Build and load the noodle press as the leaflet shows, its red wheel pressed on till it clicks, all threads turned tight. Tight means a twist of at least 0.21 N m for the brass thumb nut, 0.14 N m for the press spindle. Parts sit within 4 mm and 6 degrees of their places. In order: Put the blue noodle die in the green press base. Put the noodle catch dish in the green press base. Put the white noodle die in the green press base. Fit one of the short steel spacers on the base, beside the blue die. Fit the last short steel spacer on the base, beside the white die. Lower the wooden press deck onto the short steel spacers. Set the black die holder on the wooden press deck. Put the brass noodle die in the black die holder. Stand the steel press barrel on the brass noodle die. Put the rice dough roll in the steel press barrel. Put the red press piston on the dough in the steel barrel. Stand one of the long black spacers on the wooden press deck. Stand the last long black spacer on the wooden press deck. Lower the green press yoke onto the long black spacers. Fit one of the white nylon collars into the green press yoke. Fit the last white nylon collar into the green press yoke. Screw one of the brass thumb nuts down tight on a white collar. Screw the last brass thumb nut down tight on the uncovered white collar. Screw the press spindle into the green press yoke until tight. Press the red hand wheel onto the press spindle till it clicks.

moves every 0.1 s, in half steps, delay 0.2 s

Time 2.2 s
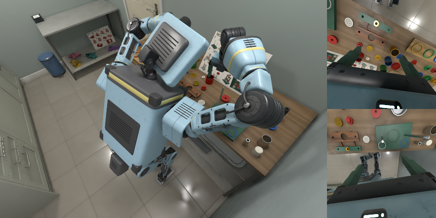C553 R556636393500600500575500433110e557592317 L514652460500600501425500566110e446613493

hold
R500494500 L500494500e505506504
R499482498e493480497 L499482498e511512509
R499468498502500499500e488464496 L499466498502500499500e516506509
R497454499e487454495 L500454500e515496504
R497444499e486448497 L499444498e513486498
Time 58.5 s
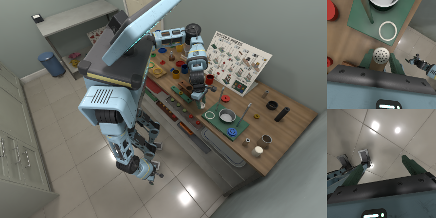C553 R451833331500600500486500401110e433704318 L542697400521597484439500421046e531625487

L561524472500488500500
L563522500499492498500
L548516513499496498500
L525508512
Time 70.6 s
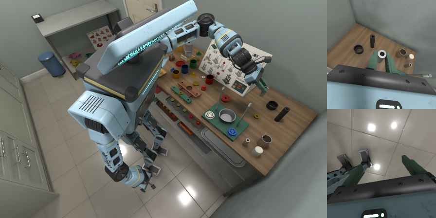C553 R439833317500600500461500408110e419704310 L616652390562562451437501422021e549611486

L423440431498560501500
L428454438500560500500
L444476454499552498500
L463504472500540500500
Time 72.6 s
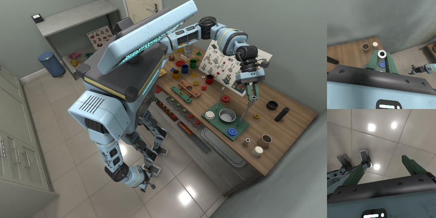C553 R439833317500600500461500408110e419704310 L591645368513562422401502485021e551614481

L500520500
L500544500499500503500
L500560500e503520498
L502566499
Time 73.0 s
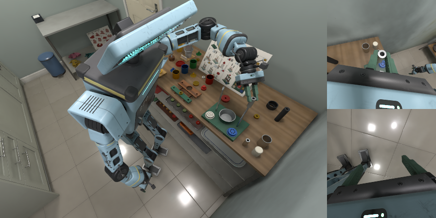C553 R439833317500600500461500408110e419704310 L591648368513562422401501485021e552614481

L500568500
L498570501
L500568500
L500568500
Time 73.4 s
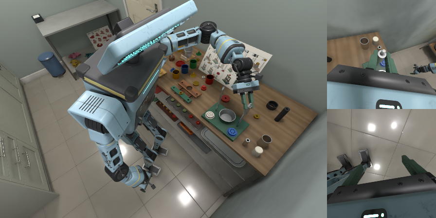C553 R439833317500600500461500408110e419704310 L591663368512562422401500485021e552620480

L500568500
L500568500
L500568500
L499568503e500528490
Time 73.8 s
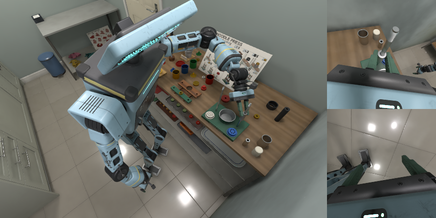C553 R439833317500600500461500408110e419704310 L591678367512562422401501485021e553627479

L499560503
L500548500
L500536500
L500520500
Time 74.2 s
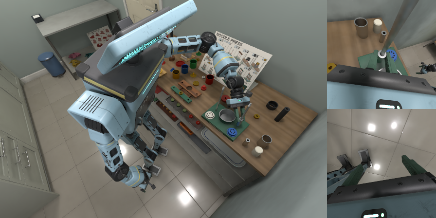C553 R439833317500600500461500408110e419704310 L591692368512562422401501485021e553634477

L500508500
hold
hold
L500502500500500500517
hold
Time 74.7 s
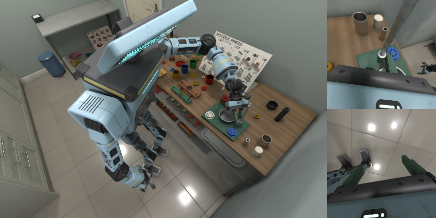C553 R439833317501600500461500408110e419704310 L591696368512562422401501485021e552637476

L500502500
hold
L498490511
L496476529
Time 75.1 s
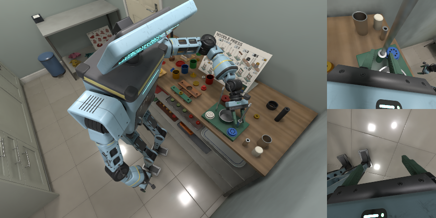C553 R439833318500600500461500408110e419704310 L591696368512562422401501485038e552637476

L495462542
L493454546
L493436536
L496414519
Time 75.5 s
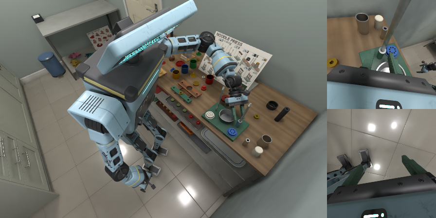C553 R439833317501600500461500408110e419704310 L591691373513562422401501485038e551635482

L499398506
L500392500500498500500e497448509
L500394500e498448504
L500394500
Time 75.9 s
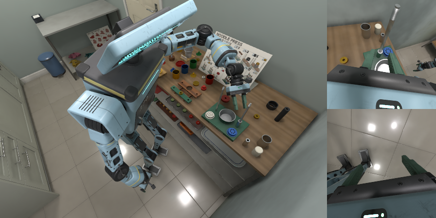C553 R439833317501600500461500408110e419704310 L590673378513562422401501485038e548627489

L501392494501496502500
L504396488501486502500
L507420475503474501500e500434478
L508464465504462502500e502430464
